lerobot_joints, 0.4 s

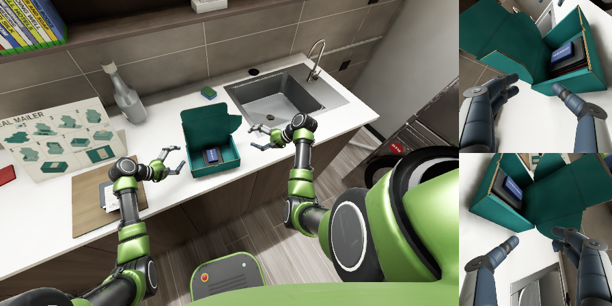R joints 26 15 88 35 -108 -58, 602 -265 1041, 55 76 -34, 47 6 88, 52, tips 0 -36 146, 12 34 146, -12 34 147. L joints 5 7 94 43 -96 -32, 595 77 1030, 59 -76 -27, -56 -14 -81, 53, tips 0 36 145, 12 -35 147, -12 -34 147. Torso joints 749. Base. Camera 102 -19 1742, 53 -14 -84, -26 -97 0
{"right_j1.pos": 26.0, "right_j2.pos": 15.4, "right_j3.pos": 87.7, "right_j4.pos": 35.0, "right_j5.pos": -108.4, "right_j6.pos": -58.2, "right_grip.pos": 42, "right_thumb_x.pos": 0.0, "right_thumb_y.pos": -35.5, "right_thumb_z.pos": 145.7, "right_index_x.pos": 11.5, "right_index_y.pos": 33.7, "right_index_z.pos": 146.2, "right_middle_x.pos": -11.5, "right_middle_y.pos": 34.2, "right_middle_z.pos": 146.5, "left_j1.pos": 5.0, "left_j2.pos": 6.5, "left_j3.pos": 94.1, "left_j4.pos": 43.3, "left_j5.pos": -96.2, "left_j6.pos": -32.2, "left_grip.pos": 42, "left_thumb_x.pos": 0.0, "left_thumb_y.pos": 35.7, "left_thumb_z.pos": 145.2, "left_index_x.pos": 11.5, "left_index_y.pos": -35.0, "left_index_z.pos": 146.8, "left_middle_x.pos": -11.5, "left_middle_y.pos": -34.4, "left_middle_z.pos": 146.7, "t1.pos": 749.2, "forward.pos": 0.0, "left.pos": 0.0, "turn_left.pos": 0.0}

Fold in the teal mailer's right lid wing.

{"right_j1.pos": 25.6, "right_j2.pos": 15.7, "right_j3.pos": 89.7, "right_j4.pos": 44.4, "right_j5.pos": -109.1, "right_j6.pos": -29.4, "right_grip.pos": 42, "right_thumb_x.pos": 0.0, "right_thumb_y.pos": -35.8, "right_thumb_z.pos": 145.7, "right_index_x.pos": 11.5, "right_index_y.pos": 34.1, "right_index_z.pos": 146.3, "right_middle_x.pos": -11.5, "right_middle_y.pos": 33.8, "right_middle_z.pos": 146.9, "left_j1.pos": 4.3, "left_j2.pos": 13.8, "left_j3.pos": 85.6, "left_j4.pos": 31.5, "left_j5.pos": -100.6, "left_j6.pos": -63.0, "left_grip.pos": 42, "left_thumb_x.pos": 0.0, "left_thumb_y.pos": 35.8, "left_thumb_z.pos": 145.2, "left_index_x.pos": 11.5, "left_index_y.pos": -35.4, "left_index_z.pos": 147.2, "left_middle_x.pos": -11.5, "left_middle_y.pos": -33.9, "left_middle_z.pos": 147.0, "t1.pos": 749.2, "forward.pos": 0.1, "left.pos": 0.2, "turn_left.pos": 0.0}
